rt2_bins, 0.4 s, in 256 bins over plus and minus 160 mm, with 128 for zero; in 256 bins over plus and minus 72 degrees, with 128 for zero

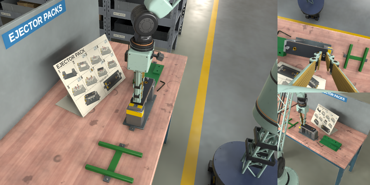R 395 -737 152, 0 0 -100, 100 7 0, 19. Camera 1184 -546 821, -76 -18 -63, -28 96 6

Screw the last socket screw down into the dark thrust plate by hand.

0 128 128 128 128 128 137 255
